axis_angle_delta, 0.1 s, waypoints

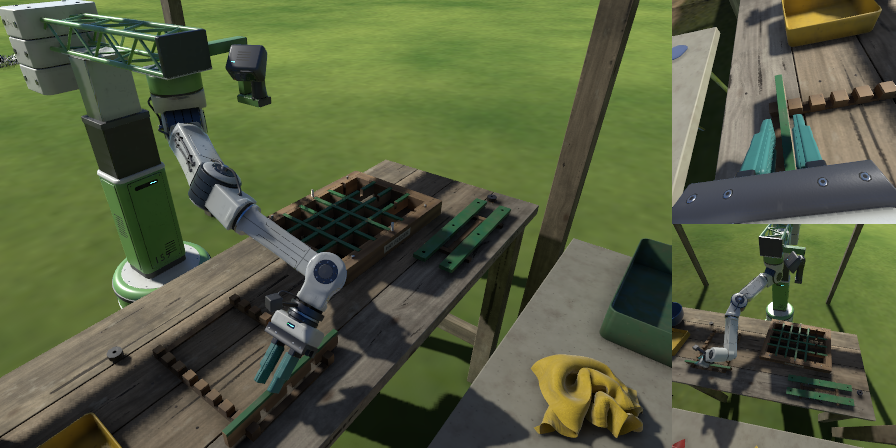R 1002 -342 73, 1 -78 -63, -100 -1 0, 24. Base. Camera 1451 -672 748, -55 65 -53, 77 63 -2

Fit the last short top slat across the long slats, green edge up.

position: 0.0 0.0 -1.3; rotation: -0.37 -0.08 0.92 0.4
base: 0.0 0.0 0.0
